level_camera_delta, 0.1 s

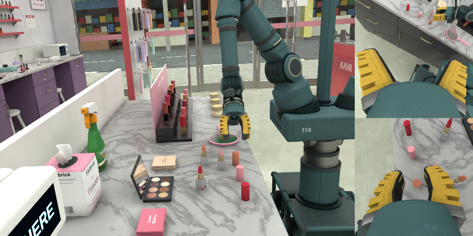R 157 352 926, -8 63 -77, -99 0 11, 37. L 573 105 869, -74 66 -14, -29 -11 95, 87. Camera 454, -2 29 96, 100 7 0

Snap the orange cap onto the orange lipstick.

R501508498500502500499 L500500500500500500501
